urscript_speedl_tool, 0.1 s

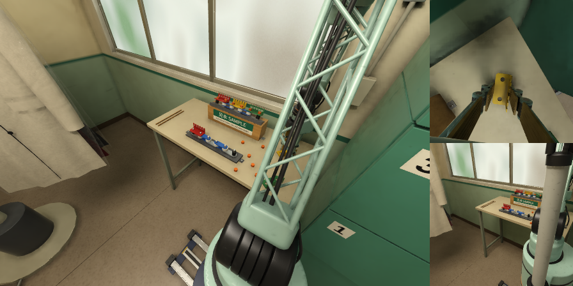R 399 640 636, 0 100 0, 21 0 -98, 42. Base. Camera 665, 0 68 74, 100 0 0

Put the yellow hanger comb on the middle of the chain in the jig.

speedl(in_tool([-0.026, -0.015, -0.118, 0.00, 0.00, -0.47]), a=5)
rq_move(210)
set_base([0.000, 0.000, 0.00])
